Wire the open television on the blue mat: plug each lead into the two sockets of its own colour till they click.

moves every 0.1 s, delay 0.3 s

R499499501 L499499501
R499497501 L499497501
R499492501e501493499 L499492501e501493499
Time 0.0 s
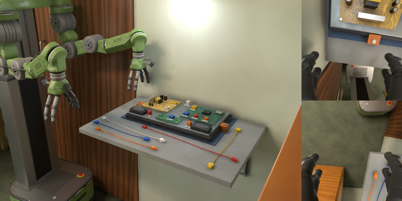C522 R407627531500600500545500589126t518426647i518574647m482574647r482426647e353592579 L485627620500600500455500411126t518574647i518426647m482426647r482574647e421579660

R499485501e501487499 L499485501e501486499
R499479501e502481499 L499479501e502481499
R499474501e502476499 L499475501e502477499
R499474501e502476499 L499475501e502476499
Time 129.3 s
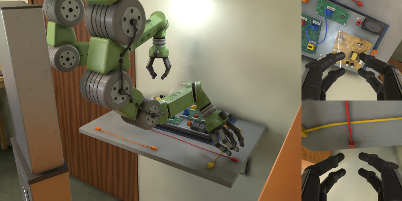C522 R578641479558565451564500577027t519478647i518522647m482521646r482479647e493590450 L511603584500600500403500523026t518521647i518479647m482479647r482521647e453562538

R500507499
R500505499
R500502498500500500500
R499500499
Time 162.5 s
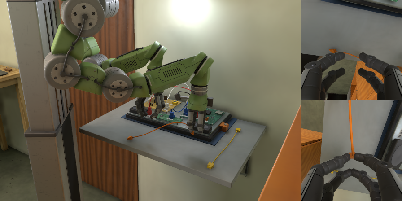C522 R546629496497600500531501595004t518491644i518511645m482503645r482495645e476574470 L499625520487596475588500453027t518522646i518478647m482479646r482521646e440586566

R506499531501486513500e540489524 L487508494497527503500e508491497
R502499530501487514500 L489509494497527503500e510494496
R497499527501488515500 L490510495498526503500e512497494
R496500520500491514500 L493509495499523503500e513497493
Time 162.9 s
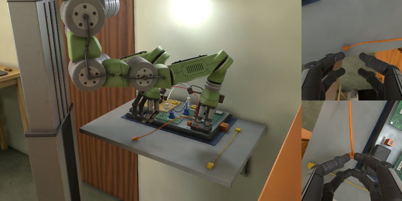C522 R552629508477597502510501600004t518491644i518511645m482503645r482495645e494568479 L493628516474594480562500422027t518522646i518478647m482479646r482521646e443585566

R495500514500493512500e527486518 L495509496499520503500e511495493
R496500508500496510500e522490513 L497507497499515502500e506495496
R497500503499499507500 L498506498500510501500
R498499500499500504500 L499503499500505501500
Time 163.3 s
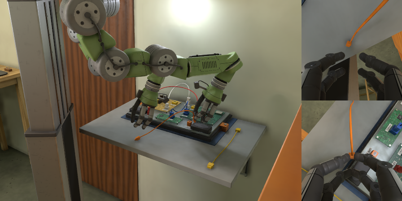C522 R551629519456590496492501600004t518491644i518511645m482503645r482495645e510559489 L489633515463592489528500404027t518522646i518478647m482479646r482521646e448583563

L499500499
hold
L498500500500500499500
L499500500
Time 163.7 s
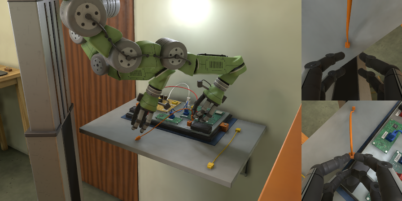C522 R550629521446584493488501599004t518491644i518511645m482503645r482495645e517555493 L488635514459591495512500401027t518522646i518478647m482479646r482521646e450582561

hold
hold
hold
L496507502501502497500
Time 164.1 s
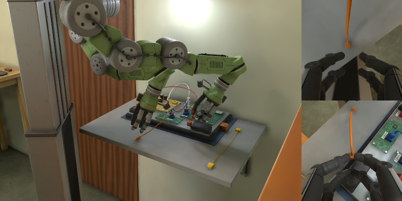C522 R550629521446584493488501599004t518491644i518511645m482503645r482495645e517555493 L488635514460591495512500401027t518522646i518478647m482479646r482521646e450582562

L493515505501504493500
L492519506501505491500
Rt501537472 L493519505501505491500
L495516503500503493500
L497513502500502496500
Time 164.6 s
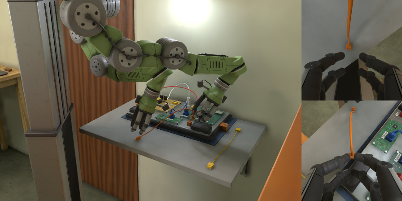C522 R550629521446584493488501599004t518491644i518511645m482503645r482495645e517555493 L487639515464593497509500400027t518522646i518478647m482479646r482521646e448585563

L499508500
L499505500
hold
hold
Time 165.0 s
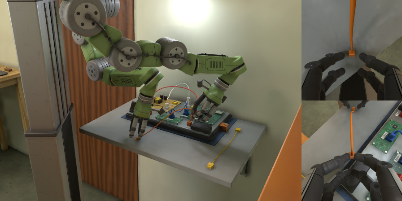C522 R550629522446584493488501599004t519491644i518511645m482503645r482495645e517555493 L485646517473596499504500400027t518522646i518478647m482479646r482521646e443591567

hold
L500499499500499500500t500498500i500503500m500502500r500498500
L500499499500498500500t500496500i500505500m500504500r500496500
L500499499t500496500i500505500r500496500
L500499499500499500500t500496500i500505500m500504500r500496500
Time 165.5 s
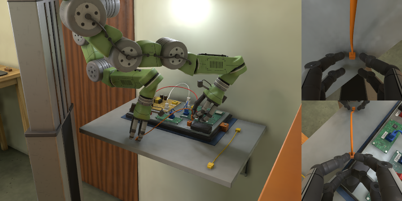C522 R550629521446584493488501599004t519491644i518511645m482503645r482495645e517555493 L485647517473596499503500400027t518522646i518478647m482479646r482521646e443591568

Lt500496500i500505500m500504500r500496500
L499500500t500496500i500505500m500504500r500496500
Ri499447448 Lt500496500i500505500m500504500r500496500
Lt500496500i500505500m500504500r500496500
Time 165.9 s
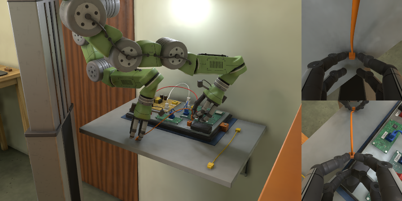C522 R550629521446584493488501599004t519491644i518511645m482503645r482495645e517555493 L486647517473596499505500400018t518517646i518483647m482483646r482517646e443591567

Lt501500500i500501500m500504500r500496500
Lt500501500m500504500r500496500
Li500500499m500504500r500495500
Lm500504500r500495500
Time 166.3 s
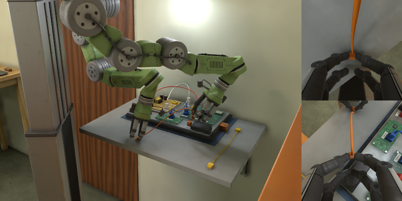C522 R550629521446584493488501599004t519491644i518511645m482503645r482495645e517555493 L486647517473596499506500400010t518513647i518488647m482487646r482513646e443591567

Lm500504500r500495500
Lt500499500i500501500m500502500r500498500
Lt500482492i500525488m500523487r500477487
Lt500466479i500545467m500543466r500457465
